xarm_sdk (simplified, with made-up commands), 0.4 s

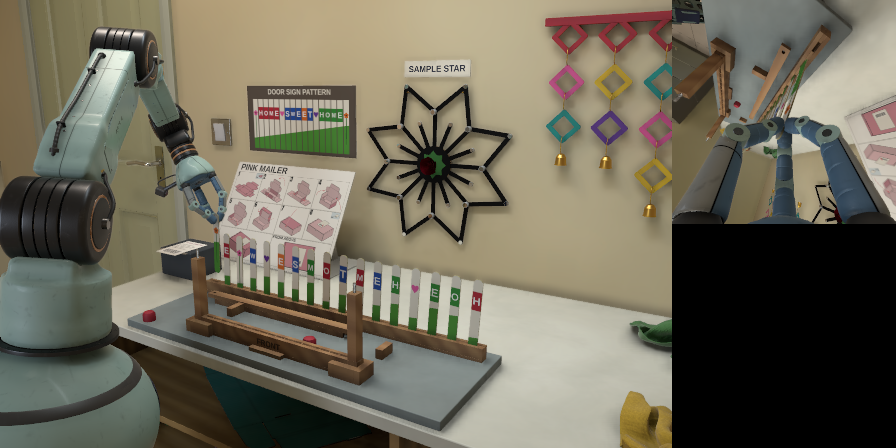R 447 293 204, 8 -53 -85, 99 14 0, 0, tips 0 -8 146, 5 4 146, -6 4 146. Base. Camera -364 -849 522, 71 66 -24, 68 -73 -2
arm.set_servo_cartesian([446.7, 292.5, 204.3, 179.8, 32.2, 97.9])
arm.set_gripper_position(0)
arm.move_thumb(0.0, -7.7, 145.7)
arm.move_index(5.5, 4.4, 145.5)
arm.move_middle(-5.6, 4.3, 145.6)
base.move(0.0, 0.0, 0.0)

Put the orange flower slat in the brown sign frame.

arm.set_servo_cartesian([437.0, 197.7, 211.0, 180.1, 32.8, 98.1])
arm.set_gripper_position(114)
arm.move_thumb(0.0, 11.9, 132.9)
arm.move_index(-17.2, -10.3, 126.7)
arm.move_middle(17.1, -10.5, 126.7)
base.move(-0.2, -0.2, 0.0)
